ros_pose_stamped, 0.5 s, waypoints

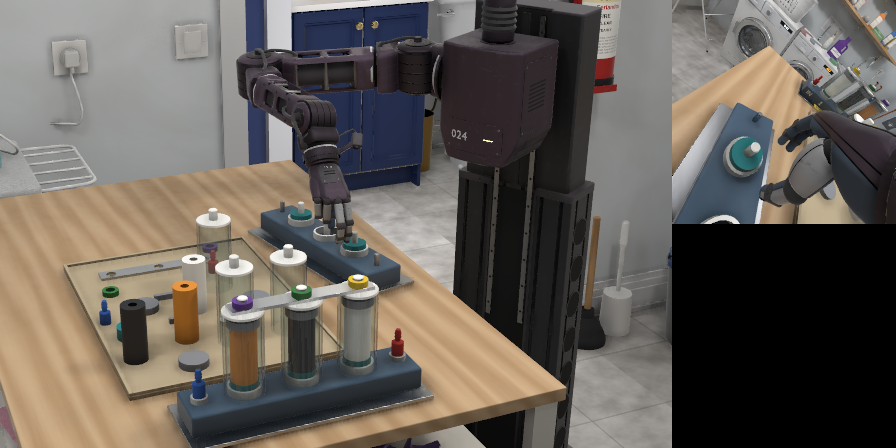R 444 -81 89, 0 0 -100, 59 81 0, 50, tips 12 7 104, 20 70 105, 5 70 105, -8 33 51, -19 34 46. Base. Camera 1896 990 847, -74 -55 -38, -60 80 1
pose: {position: {x: 0.4443, y: -0.0808, z: 0.0887}, orientation: {x: -0.310, y: -0.951, z: 0.000, w: 0.001}}
gripper: {position: 0.0504}
thumb: {thumb_x: 0.0122, thumb_y: 0.0067, thumb_z: 0.1045}
index: {index_x: 0.0200, index_y: 0.0696, index_z: 0.1054}
middle: {middle_x: 0.0047, middle_y: 0.0697, middle_z: 0.1052}
ring: {ring_x: -0.0084, ring_y: 0.0335, ring_z: 0.0505}
little: {little_x: -0.0186, little_y: 0.0336, little_z: 0.0456}
base: {forward: 0.0000, left: 0.0000, turn_left: 0.000}

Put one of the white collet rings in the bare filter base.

pose: {position: {x: 0.5832, y: -0.1318, z: 0.1098}, orientation: {x: -0.524, y: -0.852, z: 0.001, w: -0.001}}
gripper: {position: 0.0479}
thumb: {thumb_x: 0.0122, thumb_y: 0.0083, thumb_z: 0.1045}
index: {index_x: 0.0200, index_y: 0.0701, index_z: 0.1055}
middle: {middle_x: 0.0057, middle_y: 0.0695, middle_z: 0.1053}
ring: {ring_x: -0.0084, ring_y: 0.0345, ring_z: 0.0551}
little: {little_x: -0.0177, little_y: 0.0325, little_z: 0.0494}
